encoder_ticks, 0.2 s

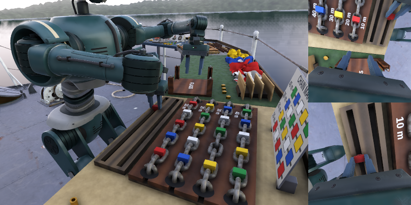R joints 86 -1 -100 114 -103 72 27, 243 116 24, -1 21 -98, 100 0 -1, 29. L joints 88 80 -78 122 -76 90 -47, 355 300 136, 0 -20 -98, -100 1 0, 50. Torso joints 376. Base. Camera 584 -607 399, -39 82 -41, 91 42 -3
3023,2036,913,3345,881,2866,2353,29,3046,2953,1158,3439,1178,3076,1516,50,376,0,0,2048

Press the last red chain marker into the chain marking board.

3043,2040,941,3353,909,2883,2351,16,3046,2953,1159,3440,1178,3077,1517,50,376,0,0,2048
